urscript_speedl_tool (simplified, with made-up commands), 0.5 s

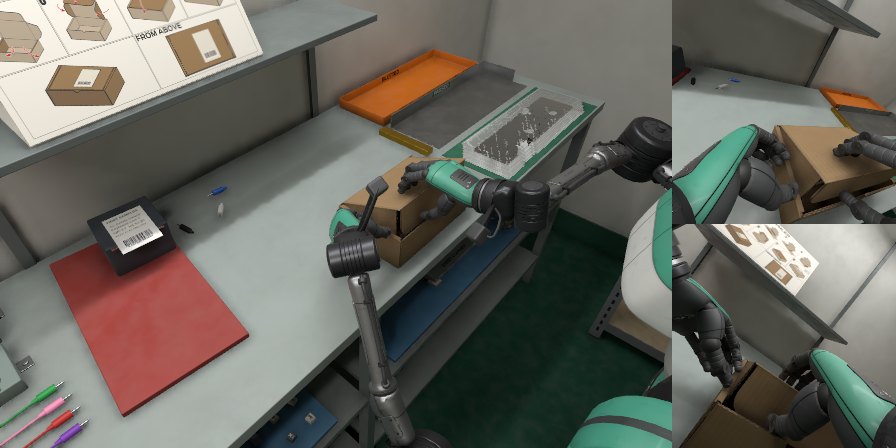R 130 558 678, -45 79 42, -56 -62 55, 47, tips 14 14 125, 21 76 125, 4 76 125, -12 73 122, -28 74 109. L 54 585 636, 59 59 55, 73 -10 -68, 31, tips 15 -24 125, 21 -70 126, 4 -69 125, -12 -70 122, -28 -72 109. Base. Camera 1470, -2 67 74, 100 3 0

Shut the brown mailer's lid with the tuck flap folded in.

right: speedl(in_tool([0.000, -0.004, 0.003, 0.05, -0.02, 0.01]), a=5)
right: rq_move(173)
right: set_thumb([0.002, 0.013, -0.002])
right: set_index([-0.001, -0.006, -0.002])
right: set_middle([0.000, -0.002, 0.000])
right: set_ring([0.000, 0.002, 0.002])
right: set_little([0.000, 0.000, 0.000])
left: speedl(in_tool([0.000, 0.000, 0.000, 0.00, 0.00, 0.00]), a=5)
left: rq_move(178)
left: set_thumb([0.000, 0.000, 0.000])
left: set_index([0.002, 0.002, 0.000])
left: set_middle([0.000, 0.000, 0.000])
left: set_ring([0.000, 0.000, 0.000])
left: set_little([0.000, 0.000, 0.000])
set_base([0.000, 0.000, 0.000])
